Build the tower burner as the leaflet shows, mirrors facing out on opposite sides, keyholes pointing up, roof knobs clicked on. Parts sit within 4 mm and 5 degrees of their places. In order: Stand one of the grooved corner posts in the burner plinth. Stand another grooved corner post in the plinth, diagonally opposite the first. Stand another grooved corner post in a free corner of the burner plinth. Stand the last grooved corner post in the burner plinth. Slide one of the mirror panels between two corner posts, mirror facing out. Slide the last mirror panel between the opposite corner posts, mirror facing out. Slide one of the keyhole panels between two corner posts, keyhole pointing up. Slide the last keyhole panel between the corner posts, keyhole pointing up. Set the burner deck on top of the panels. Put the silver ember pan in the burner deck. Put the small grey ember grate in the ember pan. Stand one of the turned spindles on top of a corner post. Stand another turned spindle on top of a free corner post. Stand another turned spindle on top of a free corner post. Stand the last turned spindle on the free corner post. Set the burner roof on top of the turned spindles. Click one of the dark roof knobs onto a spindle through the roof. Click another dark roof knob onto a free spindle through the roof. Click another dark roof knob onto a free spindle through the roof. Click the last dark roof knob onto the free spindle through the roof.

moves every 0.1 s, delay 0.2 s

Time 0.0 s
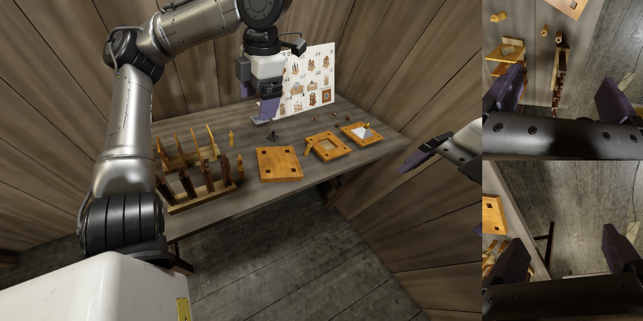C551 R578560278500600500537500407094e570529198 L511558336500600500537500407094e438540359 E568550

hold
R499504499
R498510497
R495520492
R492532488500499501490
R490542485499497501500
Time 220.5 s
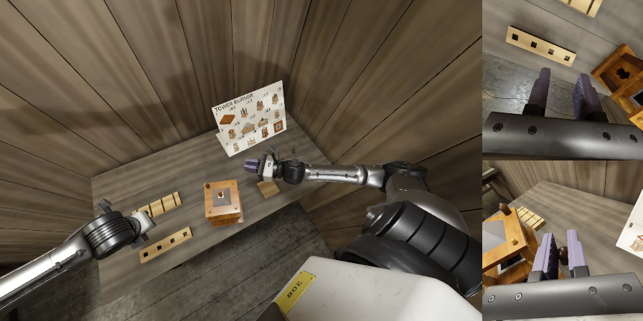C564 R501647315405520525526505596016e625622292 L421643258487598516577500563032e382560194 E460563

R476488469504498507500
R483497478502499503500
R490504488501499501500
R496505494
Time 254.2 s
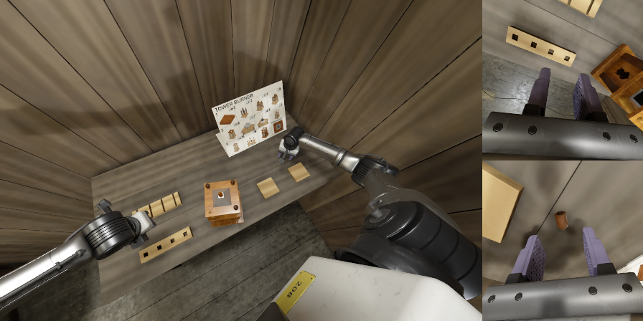C563 R564704357500600500405500531051e614631299 L424644258487598516577500563032e386561193 E460563

R499514500500490500500
R499519500500494501500
R500518500
R500514500501499500500
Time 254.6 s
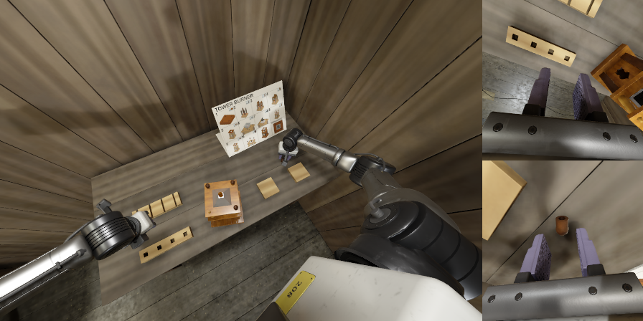C563 R563708357500600500401500514036e613631300 L424644258487598516577500563032e386561193 E460563

R500507500
hold
R500500500500500500464
hold
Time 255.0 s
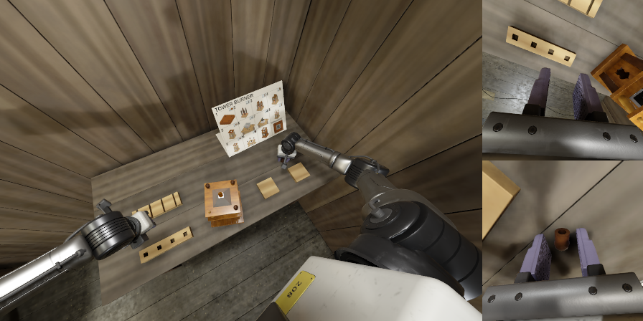C563 R563714357500600500401500511036e610634299 L424644258487598516577500563032e386561193 E460563

hold
hold
hold
hold
hold
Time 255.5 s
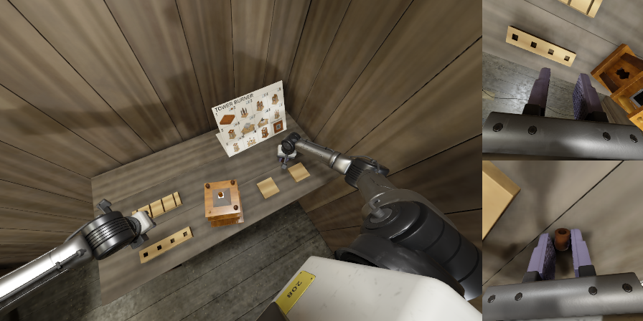C563 R563714357500600500401500511019e610634299 L424644258487598516577500563032e386561193 E460563

hold
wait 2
R500493500
R500484499
R501471498503500500500
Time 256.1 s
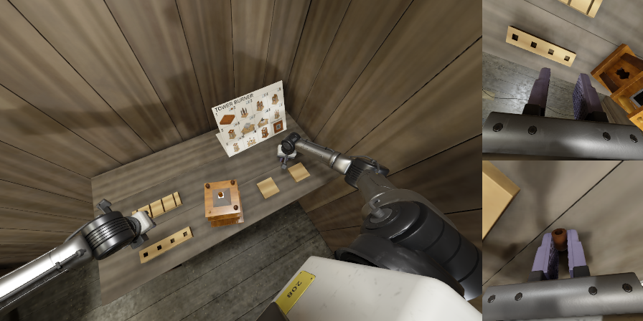C563 R563714357500600500401500511016e610634299 L424644258487598516577500563032e386561193 E460563

R501461496506499501500e525482498
R501454496510497502500e530477496
R500453496514496502500
R498454496516497502500
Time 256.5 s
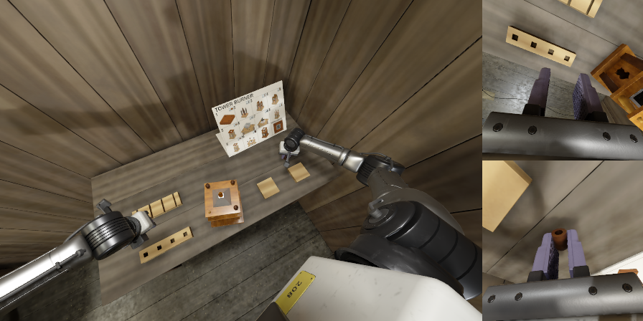C563 R563700355499600507401498510016e617628299 L424644258487598516577500563032e386561193 E460563

R496456496517497502500
R492458495517497503500e520477496
R489459493517498503500e515484494
R486460491518498502500e511489494
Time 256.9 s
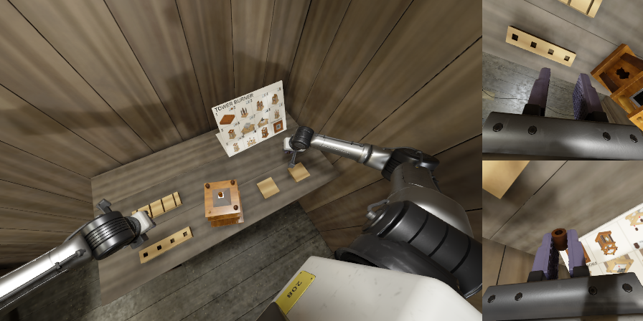C564 R559679354495595531400494504016e626615298 L421643258487598516577500563032e382560194 E460563

R483461490518498502500e506495495
R479464489517498502500e501504495
R476467488517497501500e495513496
R472471487518497501500
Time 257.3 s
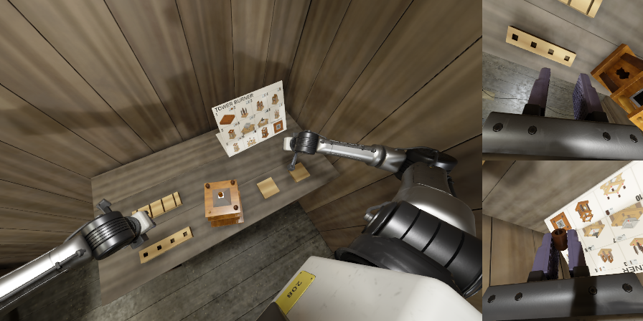C564 R552662350491584554401490499016e631609296 L421643258487598516577500563032e382560194 E460563

R470474485518498501500
R467476484518498501500
R465479484518498501500
R464481484517497501500
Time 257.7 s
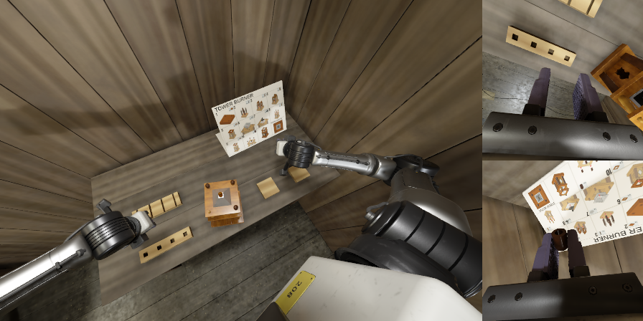C564 R540649344487567573401490492016e627617294 L421643258487598516577500563032e382560194 E460563

R465482482517497501500
R466483481518498501500
R466483479518498500500e465533489
R466483478518497500500
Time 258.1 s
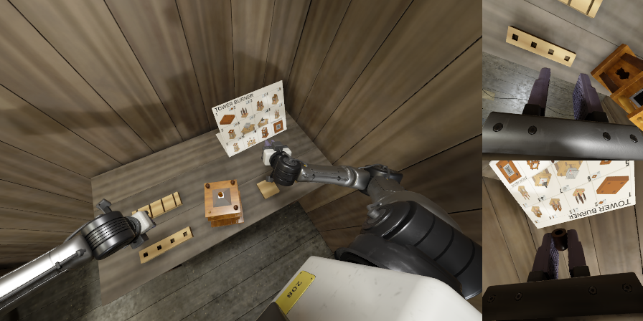C564 R525641336484545588401491486016e615632293 L421643259486598516577500563032e382560194 E460563

R466484477518497500500
R466484475518497500500
R466484472517498500500
R465485468514498500500
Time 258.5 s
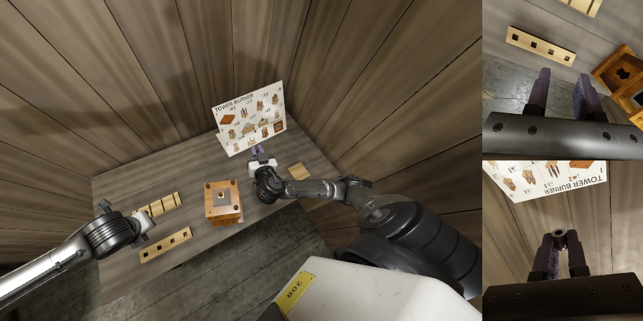C564 R510634327480521596402496481016e600645289 L421643259487598516577500563032e382560194 E460563

R465486465510499500500
R465487463506501500500
R466488462
R467490461500502500500e450514476
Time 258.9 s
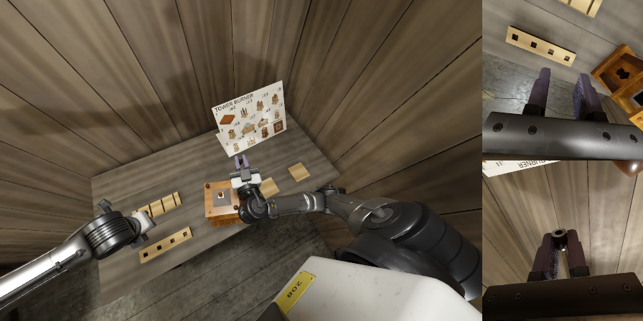C564 R495628312479503598402500479016e583654283 L421643259487598516577500563032e382560194 E460563

R468493460e452510474
R469498459500502500500e458510461
R470505458500502500500e466508451
R474515460499502500500
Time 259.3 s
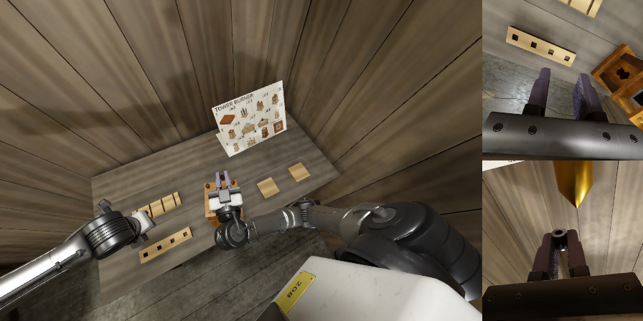C564 R481624295482502598402500482016e561660272 L421643259486598516577500563032e382560194 E460563

R480523464500502500500
R488531473500502500500
R493535480499502500500e505502471
R498530488e509502475
